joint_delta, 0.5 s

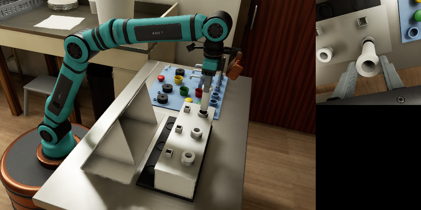R joints 3 22 56 0 102 -2, 851 -37 247, 0 0 -100, 1 100 0, 40. Base. Camera 914 -887 748, -23 78 -58, 95 31 3

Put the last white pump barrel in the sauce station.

R498494525495482501490
